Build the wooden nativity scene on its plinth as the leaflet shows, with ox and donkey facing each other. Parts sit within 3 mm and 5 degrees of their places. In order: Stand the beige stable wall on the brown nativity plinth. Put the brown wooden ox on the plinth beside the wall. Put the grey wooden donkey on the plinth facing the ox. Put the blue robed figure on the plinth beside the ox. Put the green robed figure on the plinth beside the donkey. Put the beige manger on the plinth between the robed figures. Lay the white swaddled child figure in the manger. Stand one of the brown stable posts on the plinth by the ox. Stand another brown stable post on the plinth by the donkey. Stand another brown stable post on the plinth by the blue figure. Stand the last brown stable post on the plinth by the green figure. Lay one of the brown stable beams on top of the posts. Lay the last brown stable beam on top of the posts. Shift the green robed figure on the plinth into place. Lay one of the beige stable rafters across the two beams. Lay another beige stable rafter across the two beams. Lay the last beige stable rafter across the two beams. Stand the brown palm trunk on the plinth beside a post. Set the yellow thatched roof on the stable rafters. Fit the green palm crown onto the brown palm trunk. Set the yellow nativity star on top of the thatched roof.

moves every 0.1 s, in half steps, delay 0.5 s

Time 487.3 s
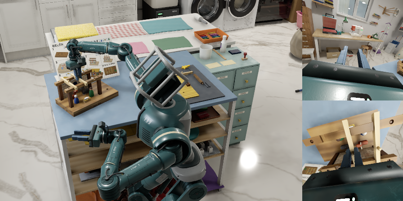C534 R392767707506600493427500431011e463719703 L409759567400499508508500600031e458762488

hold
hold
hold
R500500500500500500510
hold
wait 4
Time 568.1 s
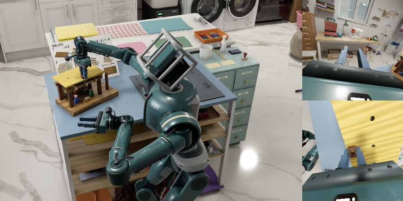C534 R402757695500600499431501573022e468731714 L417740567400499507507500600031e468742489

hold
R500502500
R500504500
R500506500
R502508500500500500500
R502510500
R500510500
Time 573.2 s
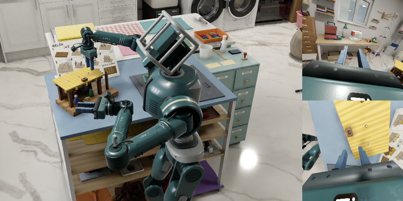C534 R413747704500600500438500579036e481713719 L417720567400499507507500600031e468722489

R572534563500516498500e575496497
R572534563500516498500e570500494
R572534563500516500500
R572534563500518500500
R572534563500518500500
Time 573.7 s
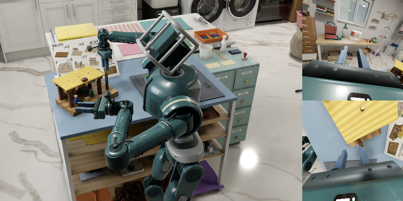C534 R433756722500600500452500588036e506711724 L417720567400499507507500600031e468722489

R572534563500516500500
R574534563500516500500e546502485
R574534563500518500500e538508487
R572534563500518500500e532510488
R572534563502516500500e526506490
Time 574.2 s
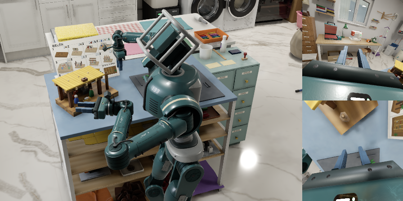C534 R455767741500600500468500595036e527709721 L417720567400499507507500600031e468721489

R572534563502516500500e522510491
R572534561500516500500e515516494
R569534560500516500500
R564530555500514500500
R549522542501512498500
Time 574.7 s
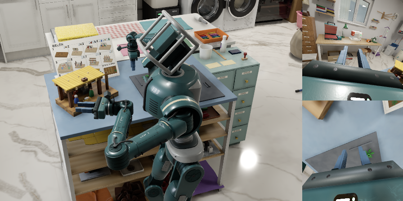C534 R475776759500600500484500599036e537710718 L417720567400499507507500600031e468722489

R529514526502508500500
R513506513
hold
hold
hold
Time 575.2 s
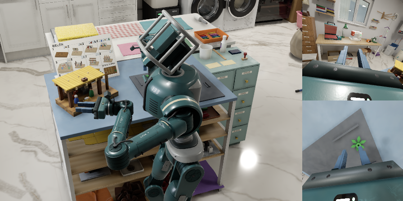C534 R492784773500600499497501600036e539713717 L417720567400499507507500600031e468721489

R500506502
R501514504
R500522508500500498500
R500526510
R502522508
R503516505
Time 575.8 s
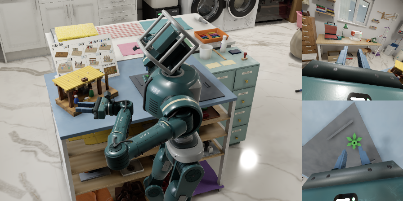C534 R494786776500600500499500600036e539714717 L417720567400499507507500600031e468721489

hold
hold
hold
R500500500
hold
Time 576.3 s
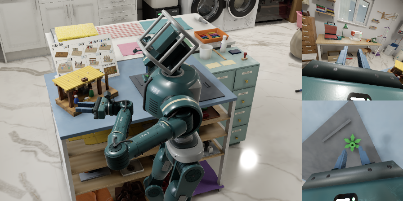C534 R495791778501600500499500600036e536716718 L417720567400500507507500600031e468721489

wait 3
R498508499
R498520499498500500500
R498532499e492520502
R495538497e496526499
R496536499e494522499
R500528500e492510502
R500520500
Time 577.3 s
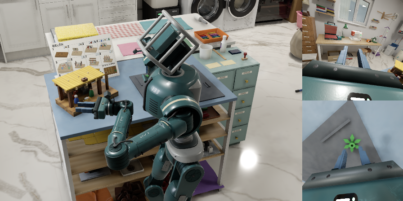C534 R494793778500600500499500600036e535717719 L417720567400499507507500600031e468721489

R500512500
hold
hold
hold
R502500500500500502464
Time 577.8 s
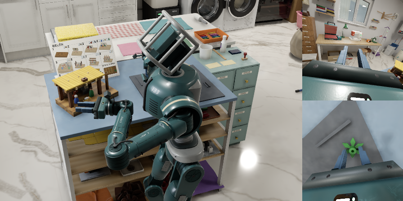C534 R494801778500600499499501600036e533722719 L417720567400499507507500600031e468721489

hold
hold
hold
hold
hold
hold
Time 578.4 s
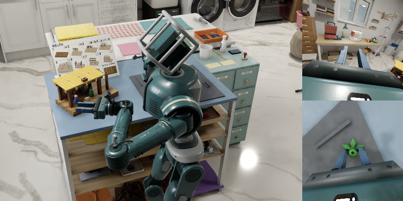C534 R494803778500600500499500600029e533722719 L417720567400499507507500600031e468722489

hold
R500492500
R498480499
R492466494500504500500
R483456488500510500500
R464452476500518498500
R446450463500528498500e502478500
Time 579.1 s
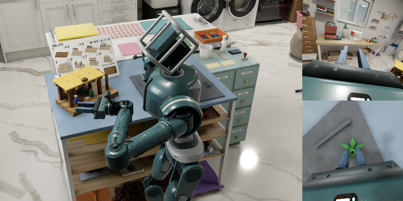C534 R494803778499600500499500600021e533722719 L417720567400499507507500600031e468722489

R434450454500534500500
R429452449500536500500
R426454447500538500500
R426452447498540500500e479486507
R427452449498540500500e475494508
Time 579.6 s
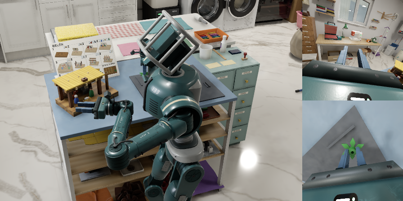C534 R486791772500600500513500599021e535716719 L417720567400499506506500600031e468722489

R427452449500538500500e471498509
R427454449500538500500
R426452447500540500500
R426452447500540500500
R429454449500540500500
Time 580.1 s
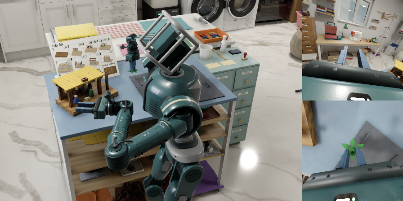C534 R469779759500600500544500590021e532711720 L417720567400499506506500600031e468722489

R431456450500538500500
R436458453500534500500
R451468466500526500500e456508504
R468480479498516500500e474512502
R485490489499508502500
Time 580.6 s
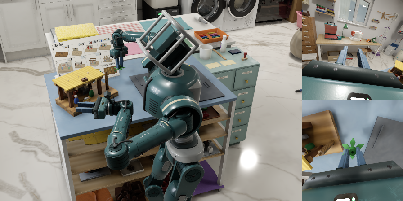C534 R446764744500600500576500565021e519709723 L417720567400499506506500600031e468721489

hold
hold
hold
R497506497
R494512491500502500500
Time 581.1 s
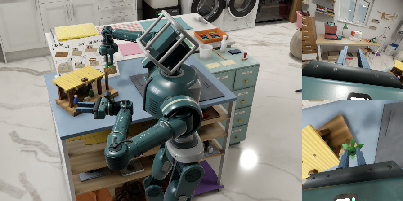C534 R435757735500600500588500548021e509711724 L417720567400499507507500600031e468721489

R490518484
R488520482
R486518485
R487514489
R492510492
R495506495
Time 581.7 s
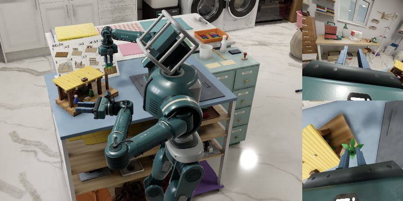C534 R434759734499600500588501547021e509711724 L417720567400499507507500600031e468721489

hold
hold
R500500500
hold
hold
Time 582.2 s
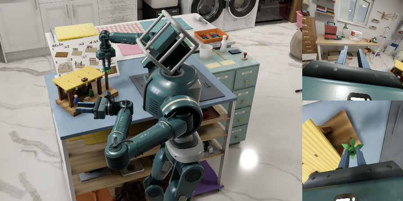C534 R431762731499600500588500547021e507711724 L417720567400499507507500600031e468721489

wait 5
R498502499
R497502495
R495504495
R495504495
R497506497
R500508498
R500510500
R500512500
